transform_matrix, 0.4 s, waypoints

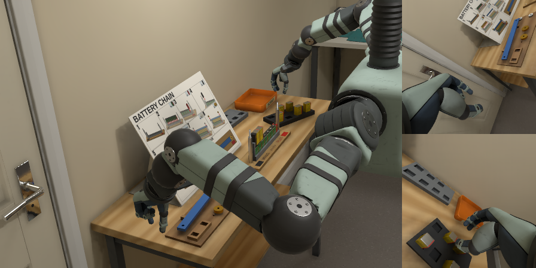R 517 -570 927, -1 -1 -100, 90 -44 0, 30, tips 13 18 104, 20 60 105, 5 60 105, -8 34 55. L 413 417 994, 0 0 -100, -94 35 1, 16, tips 13 -19 105, 13 -60 105, 5 -36 62, -9 -34 55. Base. Camera -142 1116 1623, 47 -77 -43, -87 -49 -7
right matrix: 0.436 0.900 -0.007 0.517 0.900 -0.436 -0.008 -0.570 -0.011 -0.003 -1.000 0.927; gripper: 0.030; thumb: 0.013 0.018 0.104; index: 0.020 0.060 0.105; middle: 0.005 0.060 0.105; ring: -0.008 0.034 0.055
left matrix: -0.350 -0.937 -0.005 0.413 -0.937 0.350 0.003 0.417 -0.002 0.006 -1.000 0.994; gripper: 0.016; thumb: 0.013 -0.019 0.105; index: 0.013 -0.060 0.105; middle: 0.005 -0.036 0.062; ring: -0.009 -0.034 0.055
base: 0.000 0.000 0.000

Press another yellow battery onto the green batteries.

right matrix: 0.447 0.894 -0.003 0.519 0.894 -0.447 -0.008 -0.586 -0.008 0.001 -1.000 0.898; gripper: 0.029; thumb: 0.013 0.019 0.104
left matrix: -0.350 -0.937 -0.005 0.413 -0.937 0.350 0.002 0.418 0.000 0.005 -1.000 0.994; gripper: 0.017; index: 0.013 -0.059 0.105; middle: 0.005 -0.036 0.063; ring: -0.009 -0.034 0.054
